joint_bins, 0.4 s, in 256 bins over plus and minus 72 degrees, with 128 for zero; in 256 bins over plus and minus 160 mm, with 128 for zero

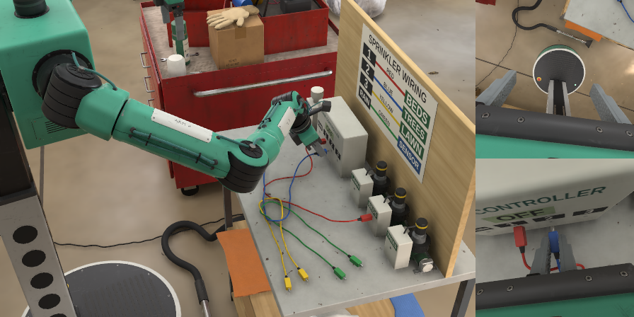R joints 61 32 -80 80 39 -66 67, 742 -202 57, 50 -9 -86, -17 -99 0, 13. L joints 101 39 -80 124 -74 99 -93, 430 123 391, 0 0 -100, 0 -100 0, 110. Torso joints 766. Base. Camera -29 -1411 1167, 30 72 -62, 91 -41 -4

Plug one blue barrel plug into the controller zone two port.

129 127 129 124 129 129 126 0 128 128 128 128 128 128 128 255 128 128 128 128
